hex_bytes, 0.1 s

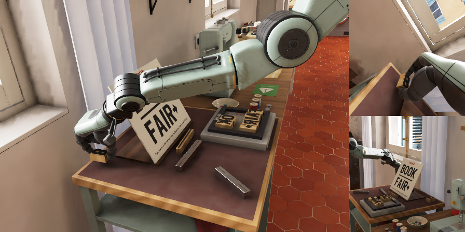R -240 438 686, -2 95 30, -94 -12 32, 28, tips 20 23 148, 19 87 150, 8 53 81, -13 49 73. Base. Camera 484, -3 44 90, 100 6 0

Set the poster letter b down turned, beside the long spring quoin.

85876679B7DD8938DBE318008008008008008008008017EC8008087ED800800800
